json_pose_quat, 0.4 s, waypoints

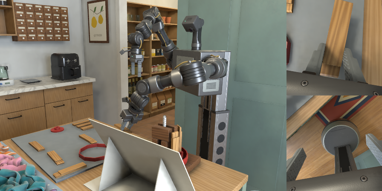R 453 -12 354, 0 0 -100, 0 -100 0, 110. L 586 199 95, 23 -47 -85, -96 -26 -12, 33. Base. Camera 936 1411 563, -34 -91 -22, -94 35 0
{"right": {"position": [0.453, -0.012, 0.354], "rotation": [0.000, -1.000, -0.001, -0.001], "gripper": 0.110}, "left": {"position": [0.586, 0.199, 0.095], "rotation": [0.117, 0.755, -0.598, 0.244], "gripper": 0.033}, "base": [0.000, 0.000, 0.000]}

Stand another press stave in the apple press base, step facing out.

{"right": {"position": [0.453, -0.011, 0.354], "rotation": [0.000, -1.000, 0.000, -0.002]}, "left": {"position": [0.552, 0.262, 0.168], "rotation": [0.032, 0.602, -0.739, 0.303], "gripper": 0.000}}
